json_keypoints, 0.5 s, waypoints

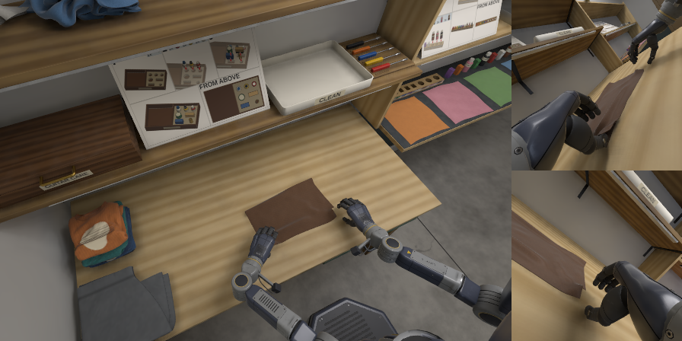R 506 -78 31, 56 -1 -83, 83 -1 56, 41, tips 15 18 124, 21 74 125, 4 74 125, -12 75 122, -28 76 109. L 524 238 29, 37 -43 -82, -53 63 -57, 38, tips 15 -21 124, 21 -74 125, 4 -74 125, -13 -75 122, -28 -77 109. Base. Camera 222 429 1063, 50 -22 -84, -42 -91 -1
{"right": {"points": [439.0, -77.0, 130.1, 481.1, -77.9, 13.6, 531.5, -78.7, 47.8], "thumb": [15.1, 18.0, 124.4], "index": [20.7, 73.7, 125.0], "middle": [4.0, 74.2, 125.5], "ring": [-12.4, 74.8, 121.6], "little": [-27.9, 76.5, 109.0]}, "left": {"points": [479.3, 290.2, 127.8, 508.6, 256.6, 12.6, 539.4, 219.8, 46.0], "thumb": [15.2, -20.8, 124.3], "index": [20.9, -74.2, 125.4], "middle": [4.1, -74.4, 125.3], "ring": [-12.7, -74.9, 121.6], "little": [-27.9, -76.8, 109.0]}, "base": [0.0, 0.0, 0.000]}

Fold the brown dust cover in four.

{"right": {"points": [434.3, -91.2, 159.4, 467.9, -88.2, 40.4, 519.8, -83.7, 70.4], "thumb": [14.9, 18.5, 124.7], "index": [20.7, 73.8, 125.0], "middle": [4.0, 74.3, 125.4], "ring": [-12.4, 74.9, 121.6], "little": [-27.9, 76.7, 109.0]}, "left": {"points": [458.4, 308.1, 145.5, 487.2, 275.1, 29.7, 519.8, 237.4, 64.5], "thumb": [15.1, -17.9, 124.7], "index": [20.9, -74.3, 125.4], "middle": [4.2, -74.5, 125.2], "ring": [-12.6, -74.9, 121.6], "little": [-27.8, -76.4, 109.0]}, "base": [0.2, 0.0, 0.000]}
